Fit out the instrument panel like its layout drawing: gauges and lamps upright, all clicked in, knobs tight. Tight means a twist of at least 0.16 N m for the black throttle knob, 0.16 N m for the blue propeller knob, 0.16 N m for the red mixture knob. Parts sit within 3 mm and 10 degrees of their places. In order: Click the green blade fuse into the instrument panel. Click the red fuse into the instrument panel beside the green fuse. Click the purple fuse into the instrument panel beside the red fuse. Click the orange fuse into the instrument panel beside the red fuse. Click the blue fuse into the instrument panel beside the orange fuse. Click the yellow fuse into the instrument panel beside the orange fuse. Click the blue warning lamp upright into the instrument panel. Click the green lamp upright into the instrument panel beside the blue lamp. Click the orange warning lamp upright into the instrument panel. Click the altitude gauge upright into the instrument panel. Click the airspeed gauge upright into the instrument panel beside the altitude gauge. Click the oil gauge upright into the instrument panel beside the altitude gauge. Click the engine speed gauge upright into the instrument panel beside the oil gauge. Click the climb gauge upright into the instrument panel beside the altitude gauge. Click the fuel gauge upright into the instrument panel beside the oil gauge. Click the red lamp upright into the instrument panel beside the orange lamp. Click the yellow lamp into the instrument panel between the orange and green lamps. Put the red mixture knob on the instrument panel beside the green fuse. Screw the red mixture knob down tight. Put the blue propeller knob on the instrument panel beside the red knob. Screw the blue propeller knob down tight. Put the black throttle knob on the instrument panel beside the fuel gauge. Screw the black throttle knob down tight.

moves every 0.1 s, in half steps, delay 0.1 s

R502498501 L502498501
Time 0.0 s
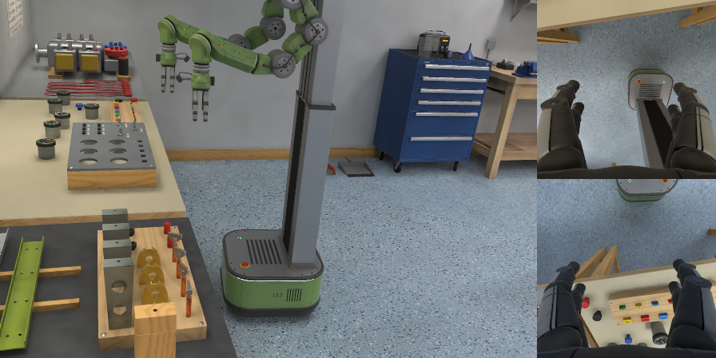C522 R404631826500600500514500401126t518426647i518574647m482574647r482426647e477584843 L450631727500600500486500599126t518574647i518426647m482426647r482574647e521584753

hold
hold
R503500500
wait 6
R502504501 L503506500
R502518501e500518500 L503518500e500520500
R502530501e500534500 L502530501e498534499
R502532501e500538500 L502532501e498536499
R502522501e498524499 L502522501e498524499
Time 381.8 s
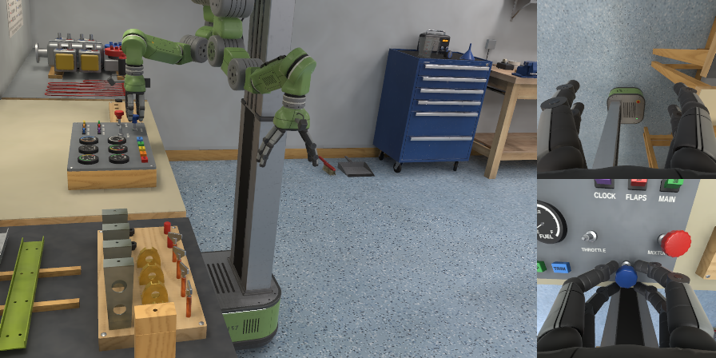C522 R395633706500600500447500585020t518482646i518518646m482518647r482482647e438580769 L525621589500600500404500474126t518574647i518426647m482426647r482574647e491578655

R500498503500400500500
R502500501500436500500
hold
hold
R500500503t500502500i500498500m500497500r500503500
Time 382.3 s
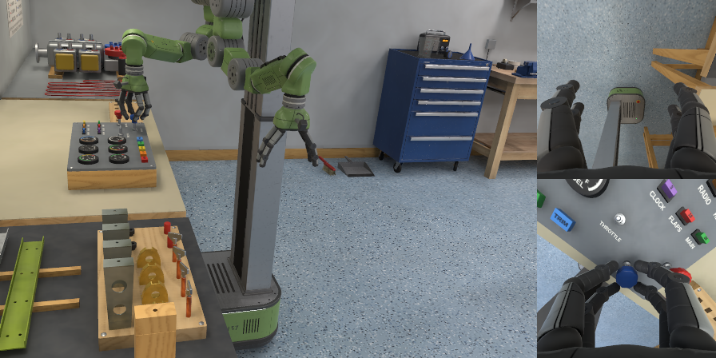C522 R395633706500600500413500550020t518482646i518518646m482518647r482483647e438578769 L525621589500600500404500474126t518574647i518426647m482426647r482574647e491578655

Rt500505500i500496500m500495500r500505500
Ri500496500m500495500r500505500
Rt500505500i500496500m500495500r500505500
Rt500505500i500496500m500495500r500505500
Rt500499500i500495500m500499500r500505500
Rt500499500i500501500r500506500
Rr500506499
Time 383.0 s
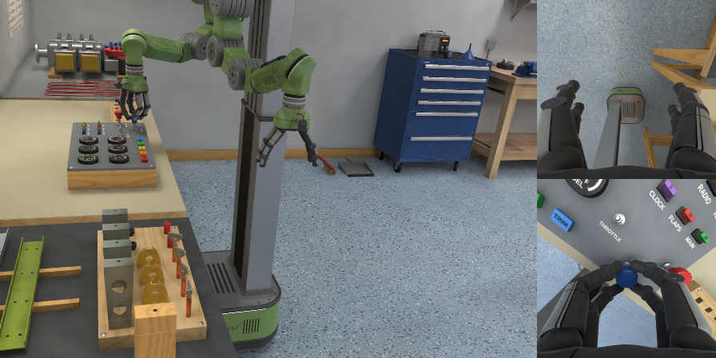C522 R395633706500600500413500550012t519487647i518514647m482513647r482490647e438578769 L525621589500600500404500474126t518574647i518426647m482426647r482574647e491578655

Rt500502499i500497499m500497499r500503498
Rt500506498i500490497m500490497r500509496
Rt500510496i500484494m500484493r500515493
Rt500510496i500484494m500485493r500515493
R499498502500506500500t500507497i500488495m500489495r500512494
R500498503500544500500
R500498503500586500500r500512495
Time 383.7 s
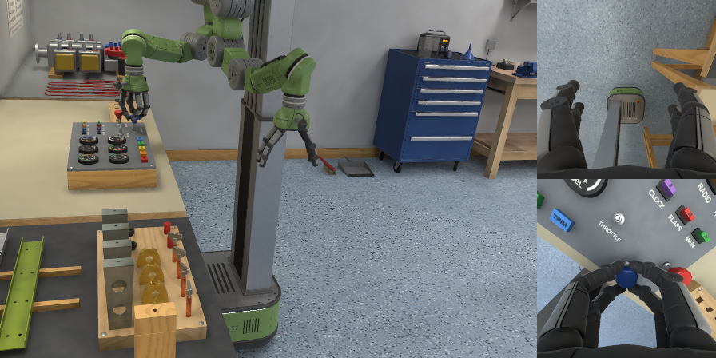C522 R395633706500600500417500555005t519490646i518511646m482509646r482492646e438578769 L525621589500600500404500474126t518574647i518426647m482426647r482574647e491578655

R500498503500604500500t499507497i500488495m500489495r500513494
R500498503500608500500t499508496i500486494m500487494r500514493
R500498503500608500500t499509496i500484493m500486493r500516492
R500498503500608500500t499510496m500485493r500517492
R500498503500608500500
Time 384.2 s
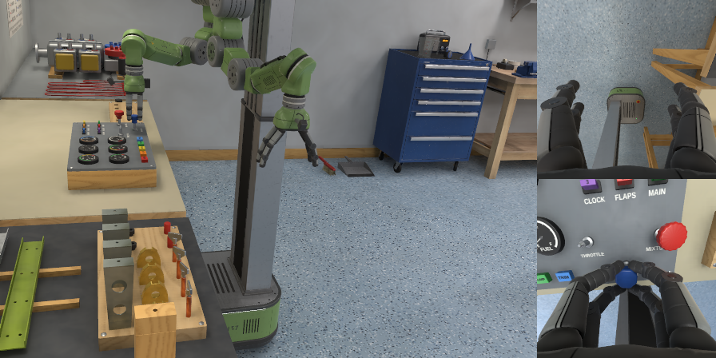C522 R395633706500600500500500600004t519490646i518510646m482508645r482492646e438584769 L525621589500600500404500474126t518574647i518426647m482426647r482574647e491578656

R500498503500608500500
R500498503500608500500
R500498503500608500500
R500498503500608500500
R500498503500608500500
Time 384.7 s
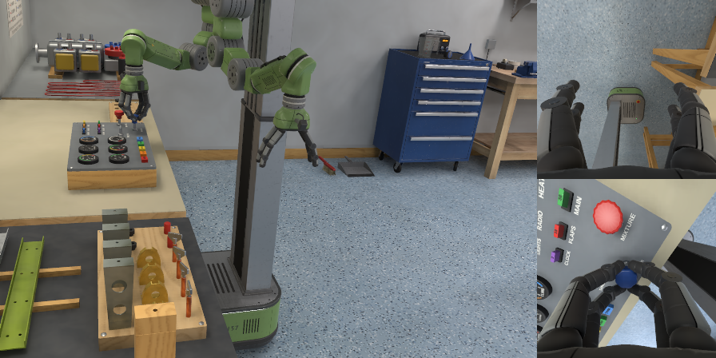C522 R395633706500600500590500543004t519490646i518510646m482508645r482492646e437589768 L525621589500600500404500474126t518574647i518426647m482426647r482574647e491578656

R500498503500608500500
R500498503500608500500
R500498503500608500500
R502498504500606500500
R502498504500606500500e498502496
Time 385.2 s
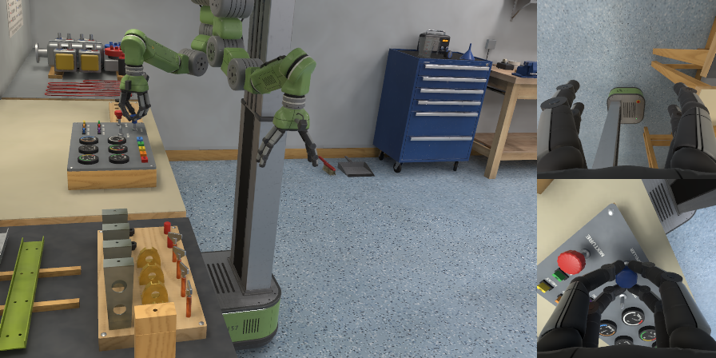C522 R395633706499600500584501446004t519491646i518510646m482508646r482492646e436594767 L525621589500600500404500474126t518574647i518426647m482426647r482574647e491578656

R502498504498608499500e498492499 Le502504497
R502498504498608499500
R502496504500608500500e498502499
R502496504500608500500e498496499
R503498502500608500500e498496499
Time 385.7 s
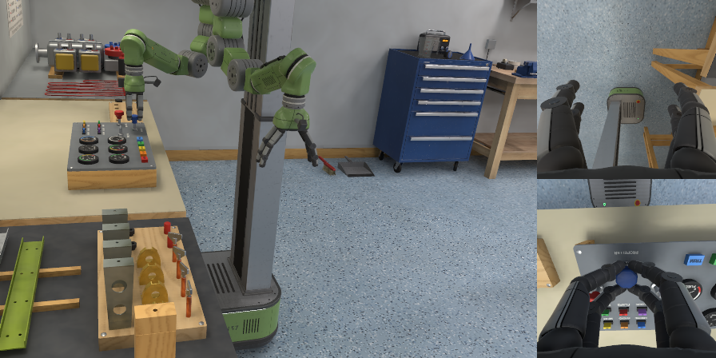C522 R395633706500600500508500400004t519491646i518510646m482508646r482492646e436594767 L524621589500600500404500474126t518574647i518426647m482426647r482574647e491578655

R503496502498608499500e498498499
R503496502498608499500
R502498501500608500500e500502497
R502496501500608500500
R503496502499608502500
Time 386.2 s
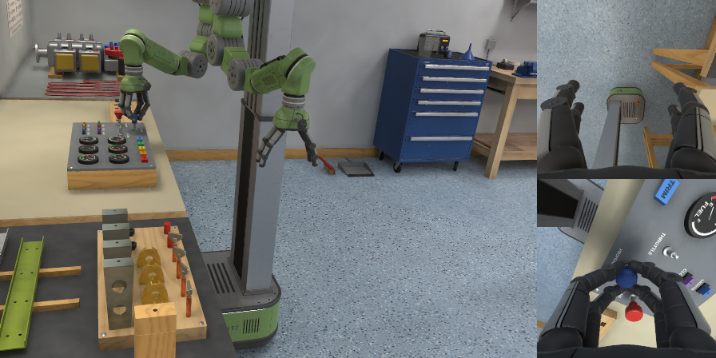C522 R395633706500600500414500450004t519491646i518510646m482508646r482492646e436595766 L525621589500600500404500474126t518574647i518426647m482426647r482574647e491578655

R502496501499600502500
R502496501500562500500
R502496501500522500500
Rt499508496i500486494m500487494r500514493
Rt499506498i500488496m500490496r500512495
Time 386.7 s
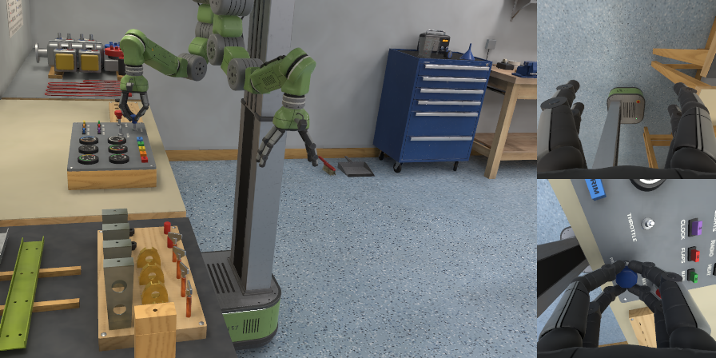C522 R395633706500600500400500496004t519490646i518511647m482508646r482492647e436597766 L525621589500600500404500474126t518574647i518426647m482426647r482574647e491578655

hold
R502498501t499503498i500493496m500494497r500507496
Rt499497500i500501499m500503500r500497499
Rt499492501i500507500m500509501r500491500
Rt499492501i500507501m500509501r500490501
R500500503t500493500i500507500m500509500r500491500
Rt500498500i500503500m500504500
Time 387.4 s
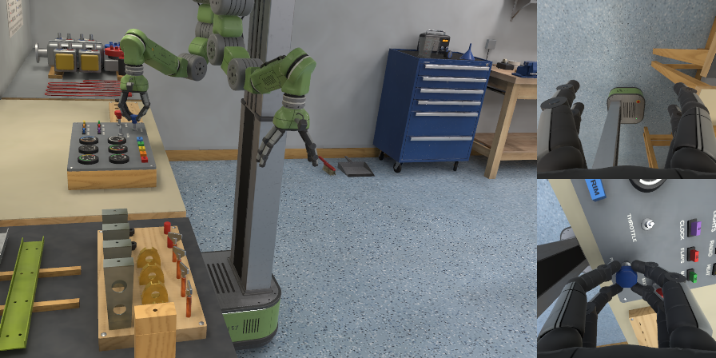C522 R395633706500600500400500495018t518482647i518517647m482516647r482484647e436597766 L525621589500600500404500474126t518574647i518426647m482426647r482574647e491578655

Rm500501500r500499500
R500500503500494500500t500501500i500499500m500499500
R500500503500456500500r500501500
R500500503500414500500r500501500
R500498503500398500500
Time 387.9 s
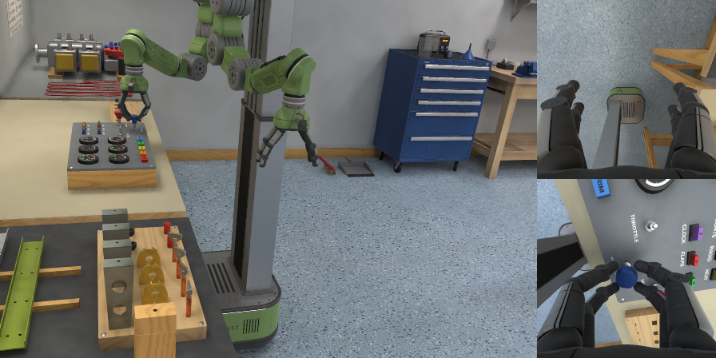C522 R395633706500600500404500473020t518482647i518518647m482518647r482481647e436596766 L525621589500600500404500474126t518574647i518426647m482426647r482574647e491578655

R500498503500394500500
R502500501500394500500
R502500501500394500500
R500500503500394500500
R500498503500394500500
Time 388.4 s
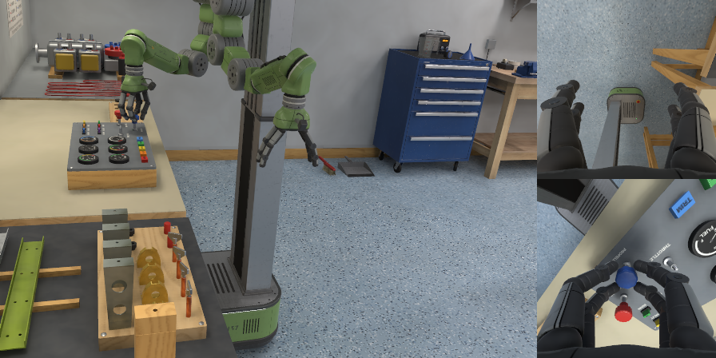C522 R395633706500600500481500402020t518482647i518518647m482518646r482482647e436592767 L525621589500600500404500474126t518574647i518426647m482426647r482574647e491578655

R500500503500394500500
R500500503500394500500
R500498503500394500500
R500498503500394500500
R500500503500394500500
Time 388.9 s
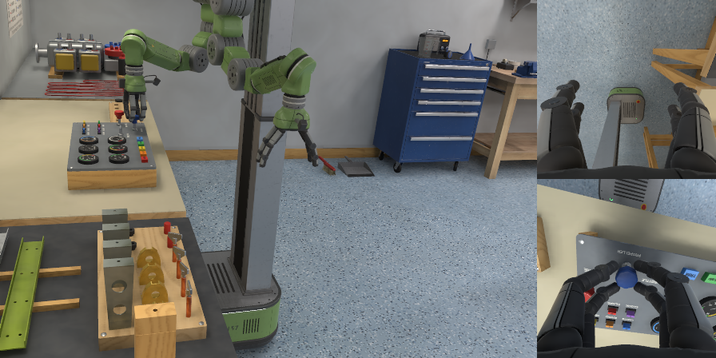C522 R395633706500600500566500425020t518482647i518518647m482518646r482482647e437588768 L525621589500600500404500474126t518574647i518426647m482426647r482574647e491578655

R500500503500394500500
R502498501500392500500
R500498503500394500500
R500500503500394500500
R499500502500394500500
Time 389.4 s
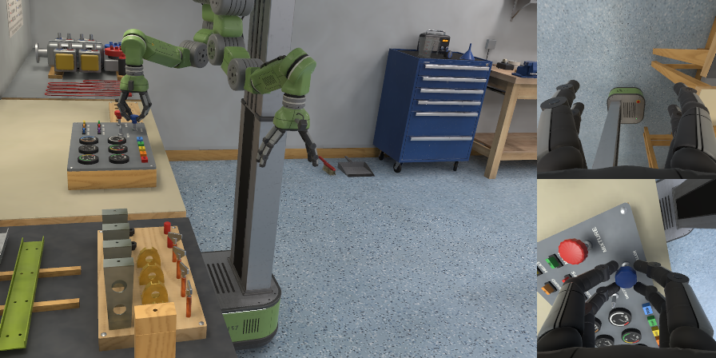C522 R395633706500600500599500515020t518482647i518518647m482518646r482482647e437584769 L525621589500600500404500474126t518574647i518426647m482426647r482574647e491578655

R500498503500394500500
R502498501497394500500
R500500503497394500500
R500500503500394500500e500496500
R500498503500394500500
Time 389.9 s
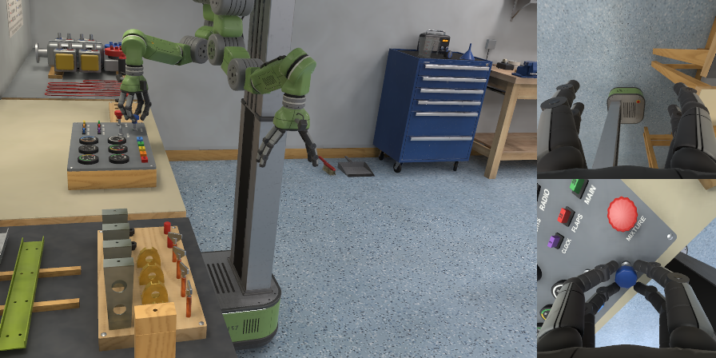C522 R395633706500600500540500592020t518482647i518518647m482518646r482482647e438580769 L525621589500600500404500474126t518574647i518426647m482426647r482574647e491578655

R499498502500394500500e500500500
R499500502500394500500
R502500501500400500500e500502500
R500498503500438500500
R500498503500478500500
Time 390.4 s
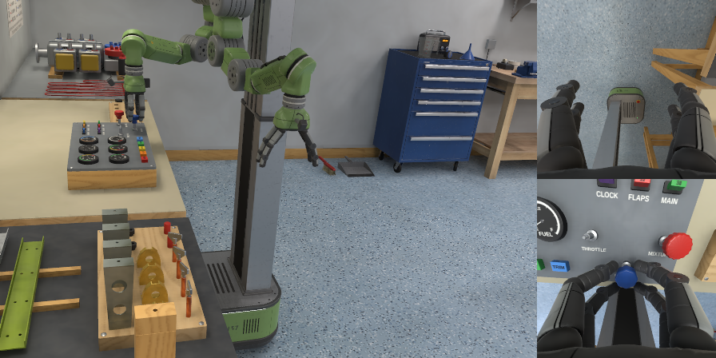C522 R395633706500600500449500586020t518482647i518518647m482518646r482482647e438580769 L525621589500600500404500474126t518574647i518426647m482426647r482574647e491579655

hold
Rt500503500i500497500m500497500r500503500
Rt500505500i500495500m500495500r500505500
Rt500505500i500495500r500505500
Rt500505500i500495500m500495500r500505500
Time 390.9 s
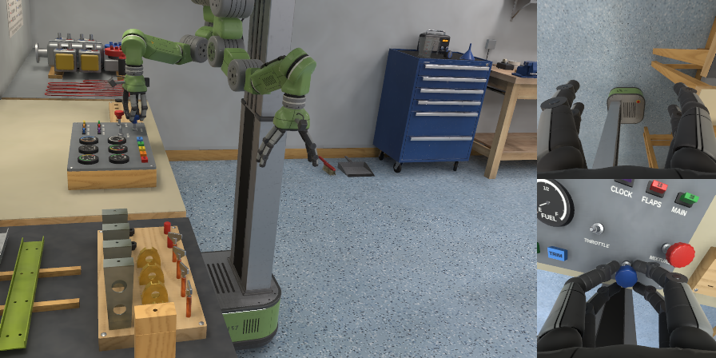C522 R395633706500600500445500584012t518486647i518514647m482514647r482486647e438580769 L525621589500600500404500474126t518574647i518426647m482426647r482574647e491579655

Rt500501500i500495500m500495500r500505500
R500500503t500499500i500500499m500495500r500505500
Rt500503499i500496499m500497499r500503499
Rt500509497i500490496m500492496r500508496
R500500503499508502500t500511496i500487495m500490495r500511494
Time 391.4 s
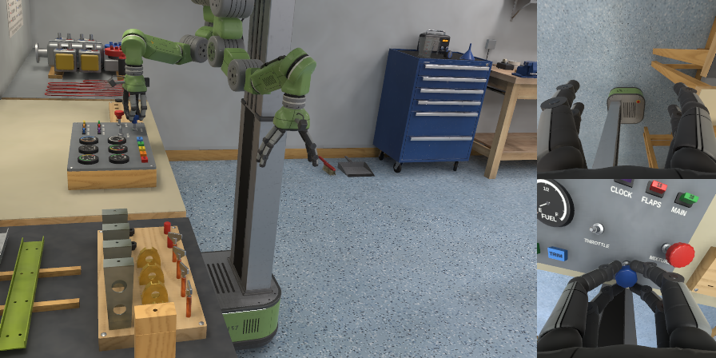C522 R395633706500600500446500584008t518488647i518512647m482510646r482489647e438580769 L525621589500600500404500474126t518574647i518426647m482426647r482574647e491579655

R500500503499546502500r500511495
R500500503500584500500t500508497
R500498503498602499500t500508496i500488495m500491496
R500498503500606500500t499509496i500486494m500489496r500511496
R499498502500608500500t499510495i500485493m500489495r500512495
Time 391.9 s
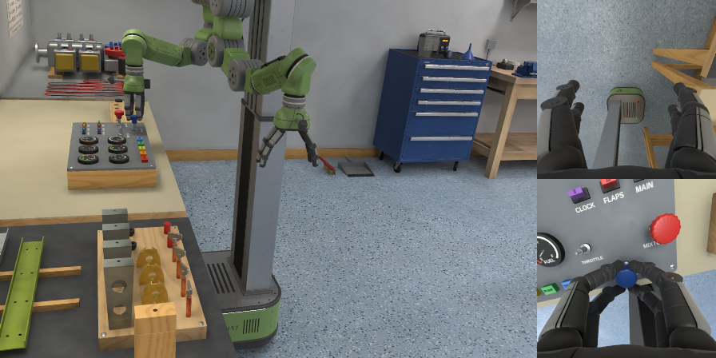C522 R395633706500600500526500597005t519489646i518510646m482508645r482492646e438584769 L525621589500600500404500474126t518574647i518426647m482426647r482574647e491579655

R499498502500608500500t499511495i500484493m500488495r500513494
R500498503500608500500m500489495r500512494
R500498503500608500500
R500498503500606500500i500485493
R500498503500606500500
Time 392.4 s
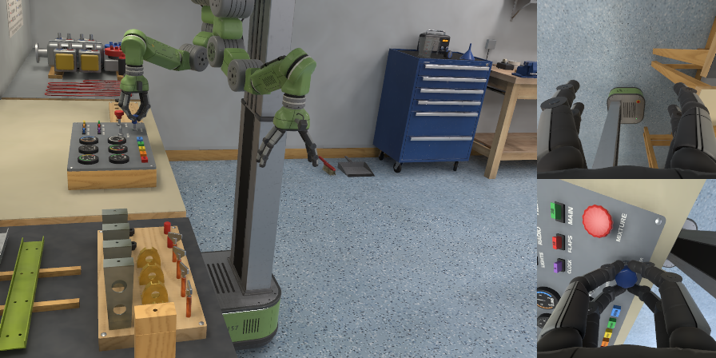C522 R395633706500600500596500529004t519490646i518510646m482508645r482492645e437589768 L525621589500600500404500474126t518574647i518426647m482426647r482574647e491579655

R500498503500608500500m500488494r500513494
R499498504500608500500
R499498504500606500500
R500498503500606500500
R502498504500606500500e500502500
